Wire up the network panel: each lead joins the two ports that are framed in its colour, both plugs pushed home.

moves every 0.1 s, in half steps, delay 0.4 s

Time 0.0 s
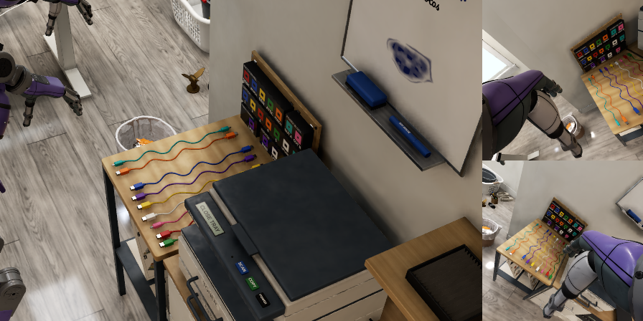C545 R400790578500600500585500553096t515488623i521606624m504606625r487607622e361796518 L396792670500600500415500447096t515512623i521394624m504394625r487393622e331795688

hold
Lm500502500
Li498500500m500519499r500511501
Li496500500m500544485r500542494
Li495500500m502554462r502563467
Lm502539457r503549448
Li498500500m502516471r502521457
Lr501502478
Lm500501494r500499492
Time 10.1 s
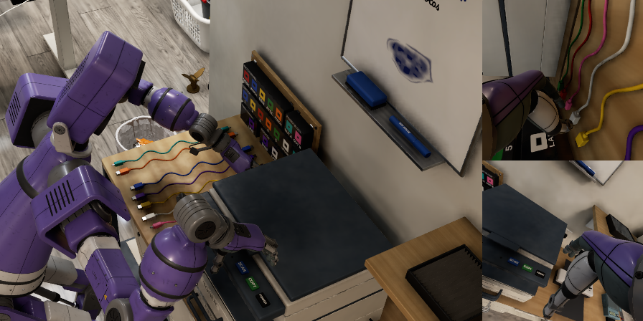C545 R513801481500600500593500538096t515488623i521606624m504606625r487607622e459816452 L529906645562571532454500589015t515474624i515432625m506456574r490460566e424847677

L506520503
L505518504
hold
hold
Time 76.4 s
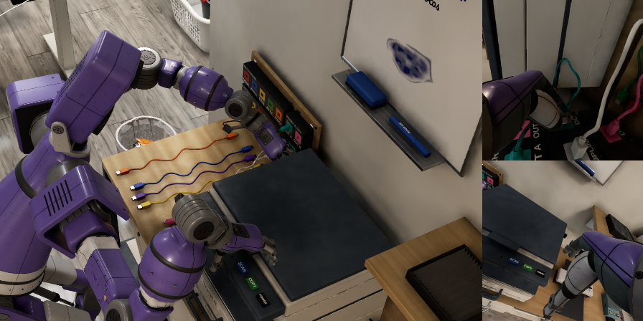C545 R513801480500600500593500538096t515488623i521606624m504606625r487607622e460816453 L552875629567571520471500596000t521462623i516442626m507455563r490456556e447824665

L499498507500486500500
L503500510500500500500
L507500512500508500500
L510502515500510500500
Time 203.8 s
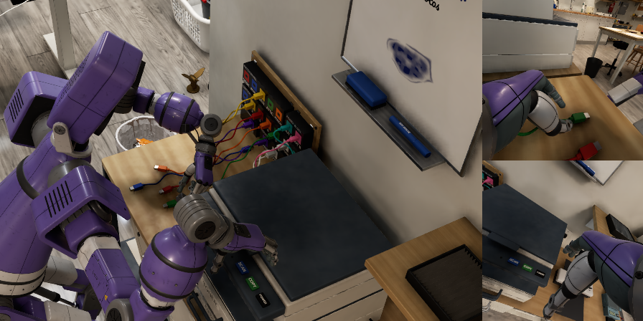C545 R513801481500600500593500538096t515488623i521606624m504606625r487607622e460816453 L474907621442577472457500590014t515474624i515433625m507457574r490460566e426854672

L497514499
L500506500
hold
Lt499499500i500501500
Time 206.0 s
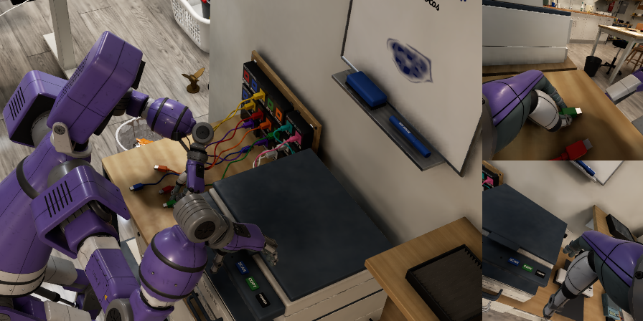C545 R513801481500600500593500538096t515488623i521606624m504606625r487607622e460816453 L469913619442576472457500590002t517466624i517441625m507457570r490460562e421857673

L511448494516490512500t502474489i505525489m500500497
L515434485527484522500t501482493i503517493m500500497e524454510
L517438477537478530500t501481493i503518493m500499498r500499499e538450503
L523444483540472533500t502478492i504521491m500499498e544450497
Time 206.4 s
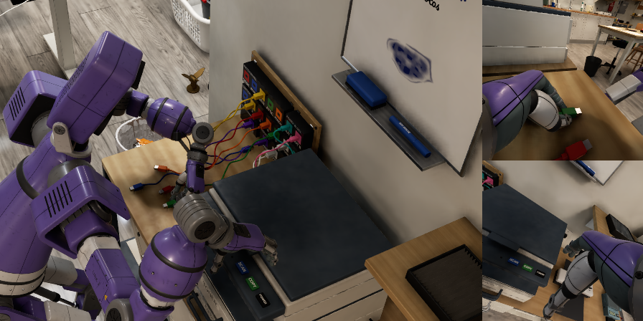C545 R513801481500600500593500538096t515488623i521606624m504606625r487607622e460816453 L469911619441576473457498590002t516465624i516441625m507456567r490460558e422856673

L525454496544468531500t502475490i505524489r500499499
L531456511545464528500t502472488i505527487r499499499
L535458520545462526500t502475490i505524489
L541458530545460521500t502478491i504521491r500499500
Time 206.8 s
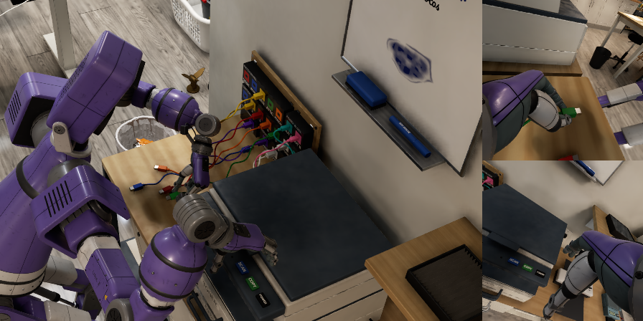C545 R513801481500600500593500538096t515488623i521606624m504606625r487607622e460816453 L472898615430569481447469579002t516466624i516441625m507455563r490458556e428846674

L542460536543458518500t501485495i502514495r500499500
L540462537544456515500t501487496i502513496
L534466534544456510500e521448493
L531468533544454506500
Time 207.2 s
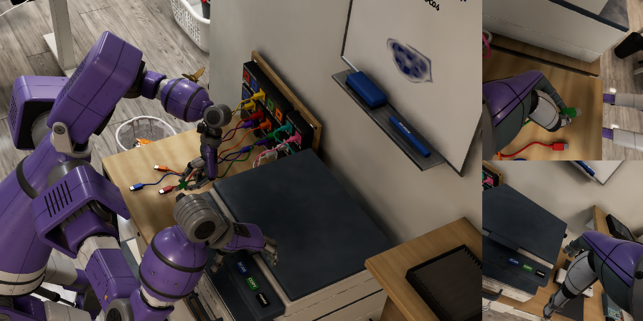C545 R513801481500600500593500538096t515488623i521606624m504606625r487607622e460816453 L479889619423561482439437548002t516465624i516441625m507455563r489457556e436836673

L530468531542452502500t501485495i502515494
L529470530540452499500
L527472529539452497500t501482494i503518493
L527472529539450493500t502479492i504521492
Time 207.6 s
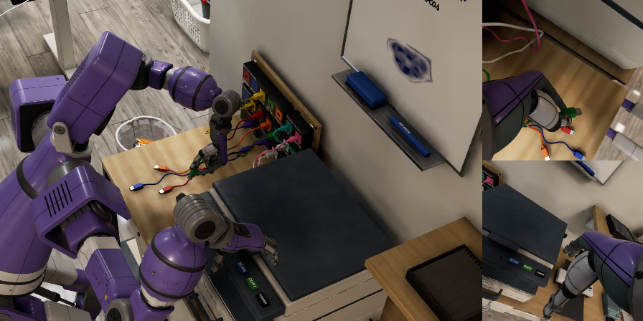C545 R513801481500600500593500538096t515488623i521606624m504606625r487607622e459816452 L487882627425561476436423505003t516466624i516440626m507455563r489456556e440826671

L527470529539450488500t502482493i503518493
L526472527535450486500t502479492i503521491e501464497
L526472527534450484500t502477491i503523490e503462494
L526472527534450482500t503474489i505526488
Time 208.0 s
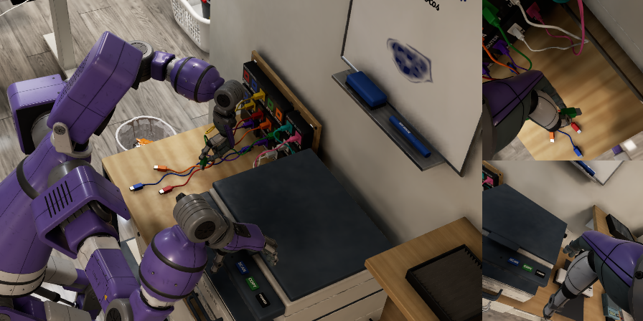C545 R513801481500600500593500538096t515488623i521606624m504606625r487607622e459816452 L493876633436570470441429461003t516466624i516440625m507455563r489456556e442819670

L525472525532450479500t503471487i505529486
L523474526532450474500t504472487i502529485
L525472525530450471500
L525472525527452470500t505472487i505529486
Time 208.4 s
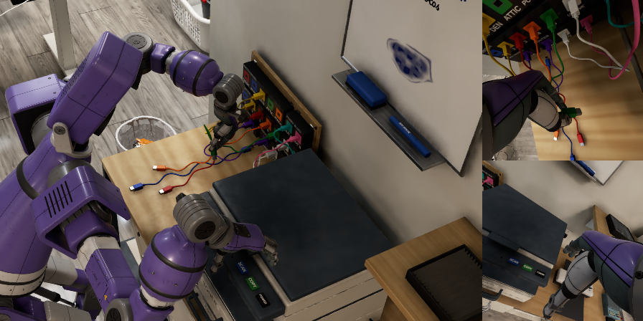C545 R513801481500600500593500538096t515488623i521606624m504606625r487607622e459816452 L498871638453583469453447430002t516465624i519440626m507455563r489456556e442813670

L525474525526452468500t504475489i504526488
L525474525525454466500t504472488i505529486e504480491
L527474524523456463500t504475489i505526488
L529472525524456460500t503476490i503525488
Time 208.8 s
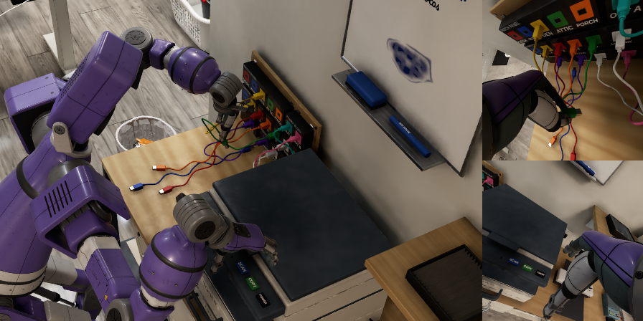C545 R513801481500600500593500538096t515488623i521606624m504606625r487607622e460816453 L505866643479595476475472408002t516465624i516440625m507455563r489456556e442808669

L529476525521456459500t503480493i504520492
L531474529520456457500t502483494i503518493
L534474530518460454500t502480492i501521491
L537478530518464454500t503477490i502524489e511500487
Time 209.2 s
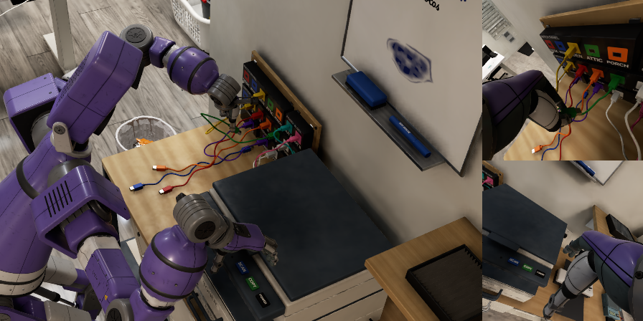C545 R513801481500600500593500538096t515488623i521606624m504606625r487607622e460816453 L512860650514599495506494400002t517465624i516440625m507455562r489456556e443804667

L538484529516466458500t502478492i503522491e516502483
L542496528513474468500t501487496i502513495e522508477
L537508523508484480500t500486496i502514495
L523510513t501482494i503517493
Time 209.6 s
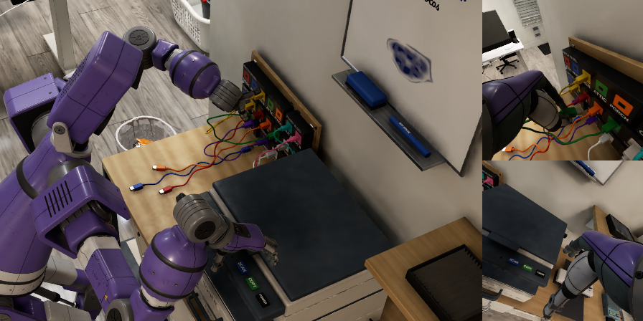C545 R513801481500600500593500538096t515488623i521606624m504606625r487607622e460816453 L520854657543589516534501406002t518465624i516441625m507455562r489456556e446805664

Lt500487496i502513496
hold
L500500500500500500500
Li502514495
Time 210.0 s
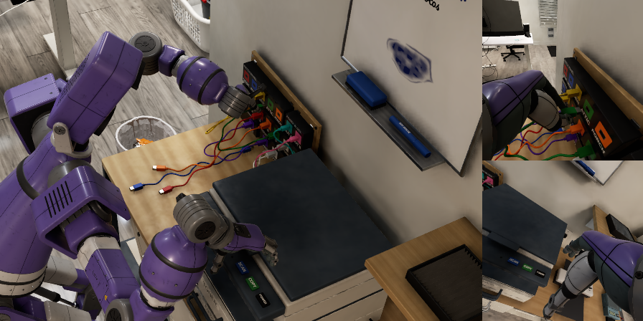C545 R513801481500600500593500538096t515488623i521606624m504606625r487607622e459816452 L528854662553580528546500411003t518466624i516440625m507455562r489456556e449806661

L500500500
L500500500502500499500
L502502499508502498500
L504504498512506498500
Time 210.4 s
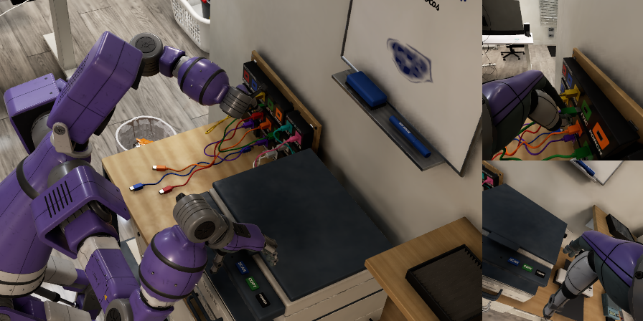C545 R513801481500600500593500538096t515488623i521606624m504606625r487607622e459816452 L528854663554579528546500411003t518466624i516440626m507455562r489456556e450807660

L504504500514506497500
L504504503514504497500
L503504501
hold
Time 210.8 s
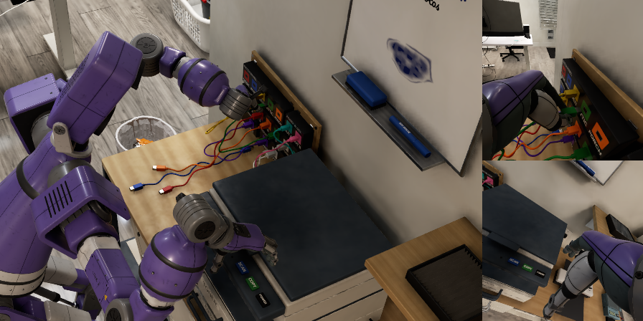C545 R513801481500600500593500538096t515488623i521606624m504606625r487607622e459816452 L529854662555578531545504411003t518466624i516440625m507455562r489456556e450807660

hold
hold
L503498501t499487496
L506498503
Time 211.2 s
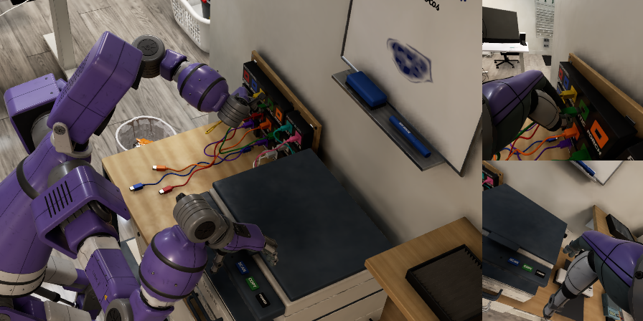C545 R513801481500600500593500538096t515488623i521606624m504606625r487607622e459816452 L529855663557575535543509410003t518466624i516440625m507455562r489456556e450808659

L509500504
L509500504
L508500502
L506500503
Lt500485495i503515494
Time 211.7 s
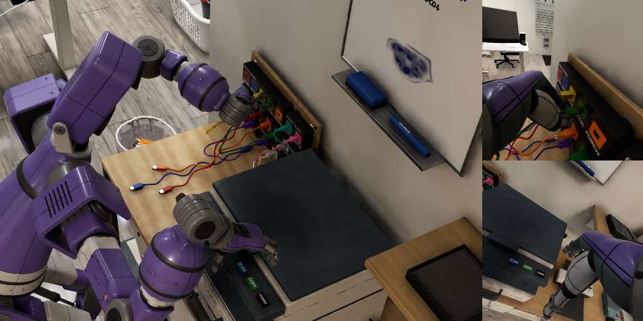C545 R513801481500600500593500538096t515488623i521606624m504606625r487607622e459816452 L530854663557575535543509410003t517466624i516440625m507455562r489456556e451808659

Lt500482494i503518493
L503500501t501479492i504521491
Lt501477490i504524489
Lt503470486i506530485
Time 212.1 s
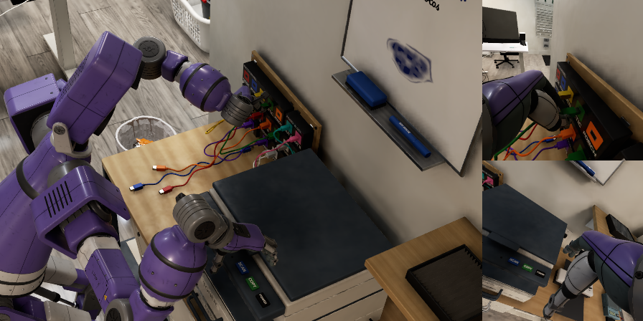C545 R513801481500600500593500538096t515488623i521606624m504606625r487607622e459816452 L531854664557575535543509410003t517466624i516440625m507455562r489456556e451808658

L507500501501496497500t503468484i505534482
L512500501501492497500i504534481
L513502502500490500500t503468484
L514502501500490500500
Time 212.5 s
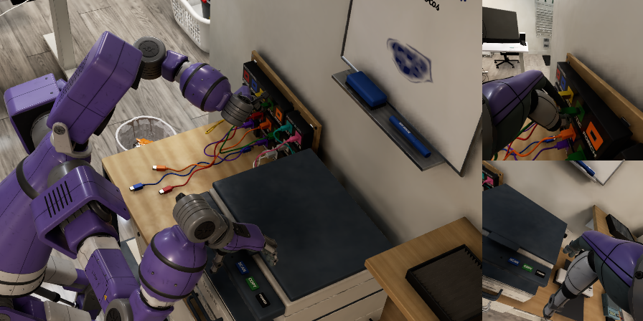C545 R513801481500600500593500538096t515488623i521606624m504606625r487607622e459816452 L531855664556575535543509410002t517465624i519440626m507455562r489456556e451808658

L514502501502488499500
L515500503501490497500
L516500505501492497500
L519502506501492497500
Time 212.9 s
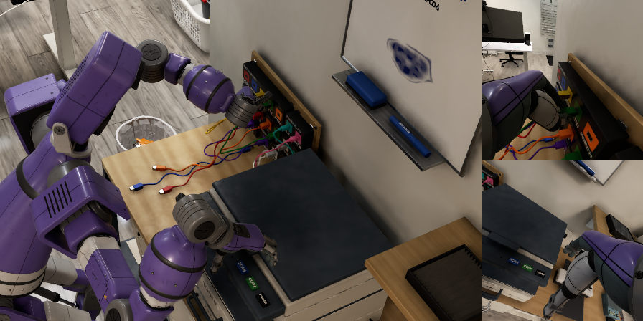C545 R513801481500600500593500538096t515488623i521606624m504606625r487607622e459816452 L533855664554575538549509413001t516464624i516440625m507455562r489456556e454809655

L520502508
L520502508
L518502508
hold
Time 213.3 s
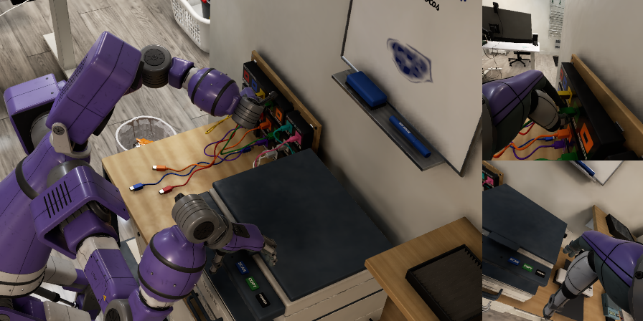C545 R513801480500600500593500538096t515488623i521606624m504606625r487607622e459816452 L533854664552574542555509417001t514463623i515439625m507455562r489456556e456810652

hold
hold
hold
L513500507
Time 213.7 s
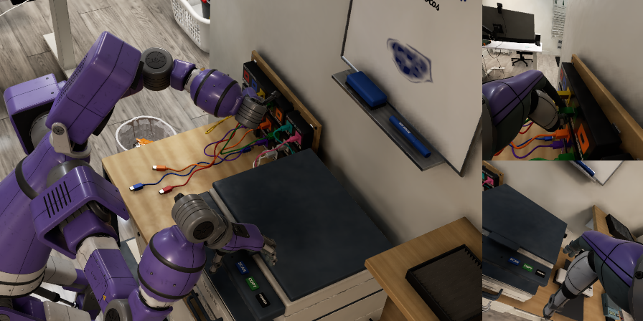C545 R513801480500600500593500538096t515488623i521606624m504606625r487607622e459816452 L535854664552574543557508418000t512462623i515438625m507455562r489456556e457811650

hold
L513500507
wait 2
L502500508500518500500e483484527
L493500508499532503500t505477490i505528488
L493500508499526503500t501492497i501510497
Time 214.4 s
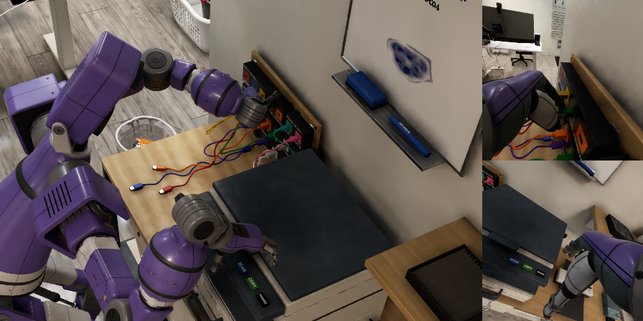C545 R513801480500600500593500538096t515488623i521606624m504606625r487607622e459816452 L535854665552574543556508418000t512462622i515438626m507455562r489456556e457811650

L497498506500510500500t498499499i500499500
Lt498499499i500498500
L501500502t498499499i500497500
Lt499500499i500497500
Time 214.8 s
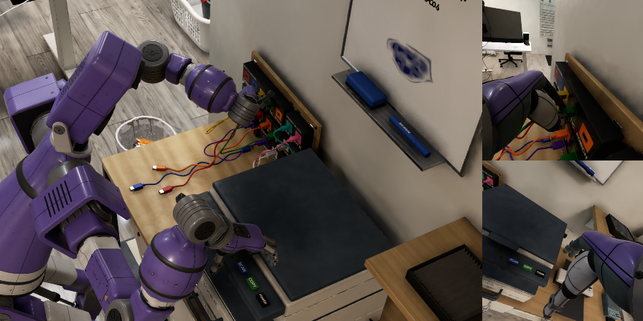C545 R513801481500600500593500538096t515488623i521606624m504606625r487607622e460816453 L534854665557575535544508411002t515464623i516439625m507455562r489456556e453808657

L498500501t499504500i499496500m500500502r500501502
Lt501506501i500498500m500501506r500502505
Lt502506501r501503506
Lt502503501m500502505r500502507
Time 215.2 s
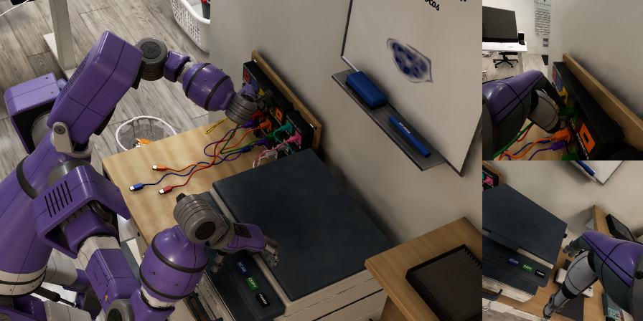C545 R513801481500600500593500538096t515488623i521606624m504606625r487607622e460816453 L534854665557575534543508410006t513467623i515435625m507455562r489456556e452808657

Lm499502504r500501505
Lm499501503
Lm500500502r500500502
L499496498500502500500t500501500i499499500m500499502
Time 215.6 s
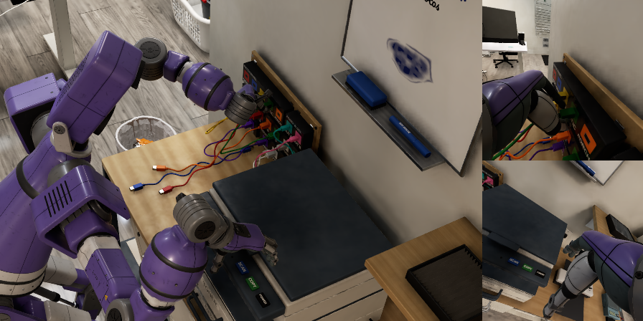C545 R513801481500600500593500538096t515488623i521606624m504606625r487607622e460816453 L534854665557575535543508410013t514473624i515433626m507457569r490460562e452808657

L486480491499506503500
L474460485498512505500
L466450482495528512500m500499502
L464450483492546520500e441454552
L469464489493556524500e435460553
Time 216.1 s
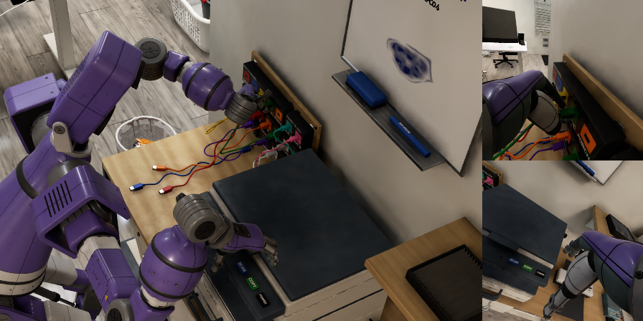C545 R513801481500600500593500538096t515488623i521606624m504606625r487607622e460816453 L534854665557575534542509410013t515473624i515432626m506458572r490460566e451807658

L473478492496560527500
L474490494498560526500
L472496494502558524500
L468504495503558523500e441498538
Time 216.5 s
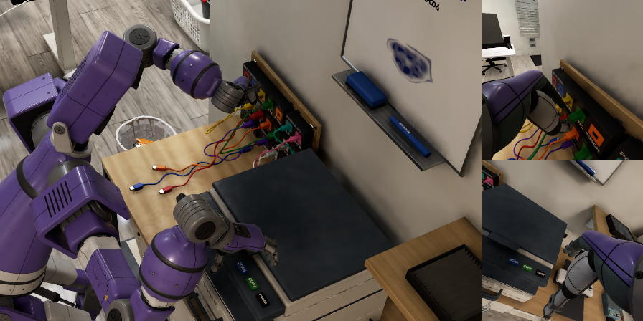C545 R513801481500600500593500538096t515488623i521606624m504606625r487607622e460816453 L527844661555581518519508402014t514474624i515432626m506457574r490460566e440799668

L465508494505560522500e442502536
L461514496508562519500e439506535
L459518495509562518500
L457522496510562515500
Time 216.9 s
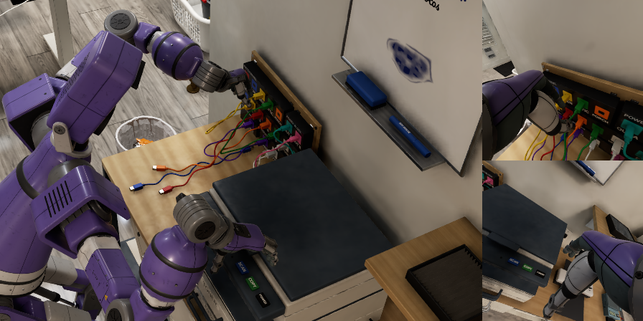C545 R513801481500600500593500538096t515488623i521606624m504606625r487607622e460816453 L520843659542591496475508403014t514474624i515432626m506457574r490460566e428797676

L460524497509562513500
L464522496510562510500
L467520497509564509500e452512516
L467520497507564505500
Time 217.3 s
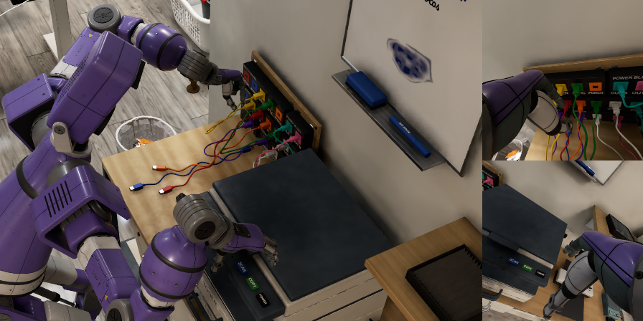C545 R513801481500600500593500538096t515488623i521606624m504606625r487607622e460816453 L512846657525596487435506424014t514474624i515432626m506457574r490460566e416800683

L465520498506564503500
L464520496504564503500
L467520497502564504500
L467522497499566503500
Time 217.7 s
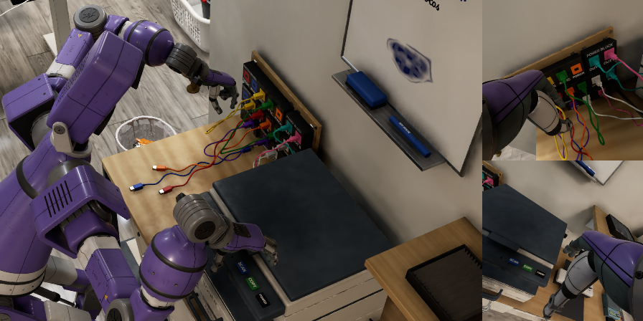C545 R513801481500600500593500538096t515488623i521606624m504606625r487607622e460816453 L504851656512598485408505460014t515474624i515432626m506457574r490460566e405803687

L467520497496564502500
L465520498493564504500
L464522496491566505500
L466522496489566506500e522516499
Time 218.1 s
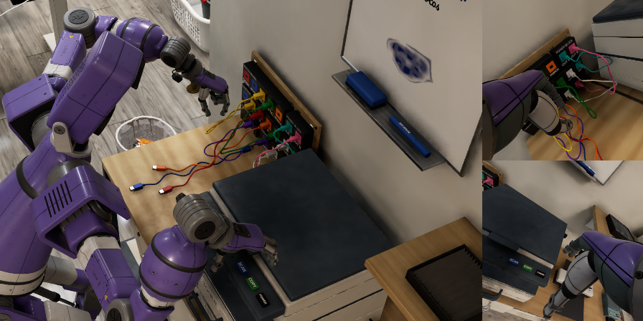C545 R513801481500600500593500538096t515488623i521606624m504606625r487607622e460816453 L496855655503599484400504505014t515474624i515432626m506457574r490460566e399809689

L468520495489564508500e534510496
L468522495490562512500
L466524496490562515500
L465526494489562517500
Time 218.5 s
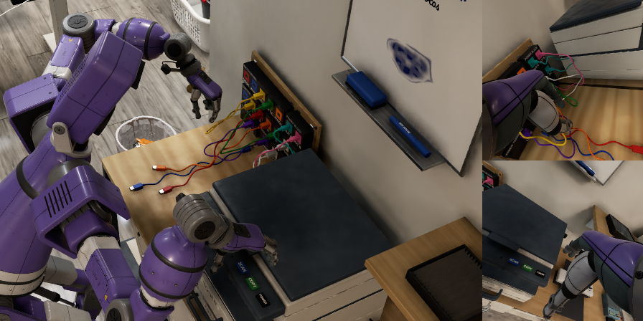C545 R513801481500600500593500538096t515488623i521606624m504606625r487607622e460816453 L489859655493598480410503544014t515474624i515432626m506457574r490460566e399813689

L467528493490562519500
L471530493493560522500e573514475
L471532493496562522500e579510469
L476534493497560524500
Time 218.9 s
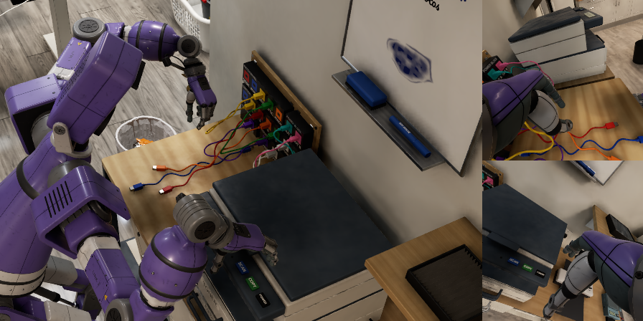C545 R513801481500600500593500538096t515488623i521606624m504606625r487607622e459816452 L480864653474594479442502582014t515474624i515432626m506457574r490460566e410817687

L476540490501560527500
L481548490503558528500
L484556491506556524500
L491578491504538516500e553538456
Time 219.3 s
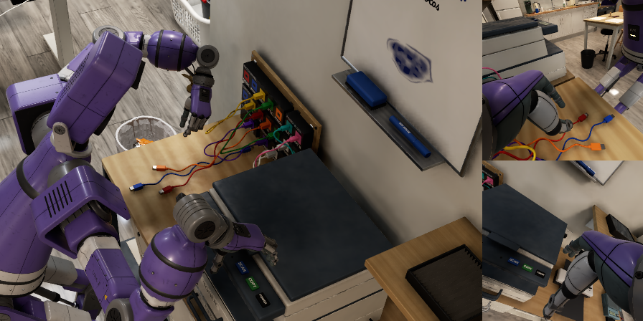C545 R513801481500600500593500538096t515488623i521606624m504606625r487607622e460816453 L473870652454588490483501598014t515474624i515432626m506457574r490460566e425820682

L498600492504520507500e538546461
L500604496502508504500e525552466
L499592498e517550473
L494574501
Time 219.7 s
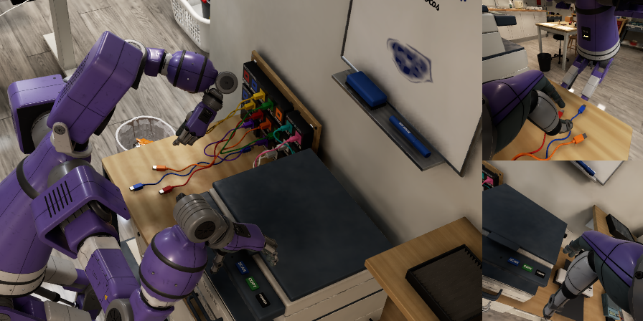C545 R513801481500600500593500538096t515488623i521606624m504606625r487607622e460816453 L469880651439578514523500597014t515474624i515432626m506457574r490460566e439827672

L492558502
L494532501
hold
hold
